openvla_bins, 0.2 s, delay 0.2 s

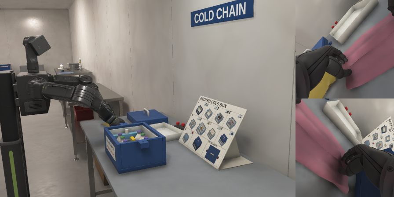R -129 252 1662, 15 99 4, 96 -15 23, 24, tips 13 21 105, 18 57 105, 3 58 105, -10 59 102, -24 59 92. L -177 220 1846, 10 97 20, -96 15 -23, 25, tips 13 -20 104, 18 -58 105, 3 -58 105, -11 -59 102, -24 -61 92. Base. Camera 563, -4 -98 -18

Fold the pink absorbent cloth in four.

128 128 128 128 128 128 33 129 136 126 128 125 127 128 127 127 128 126 128 128 126 128 128 128 128 128 128 128 54 129 124 127 128 128 127 128 126 127 128 130 128 128 129 128 128 128 128
